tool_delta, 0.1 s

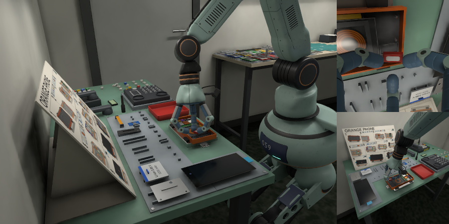R 62 354 683, 5 96 -29, -16 -28 -95, 29, tips 0 -23 132, 20 12 132, -19 11 132. Base. Camera 394, -2 38 92, 100 4 0

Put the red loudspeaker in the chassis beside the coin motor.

R500499501498495498499t500501500i499499499m500500500 B500500500
